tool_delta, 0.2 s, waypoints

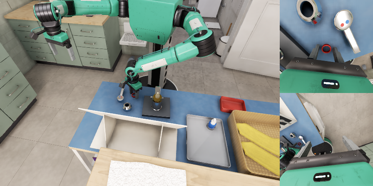R -399 458 712, 0 100 0, -90 0 44, 110. L -45 746 696, 1 100 -1, -63 1 78, 48. Camera 759, -1 72 69, 100 1 0

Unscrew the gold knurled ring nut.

R500500500500500500500 L500499485500500501516
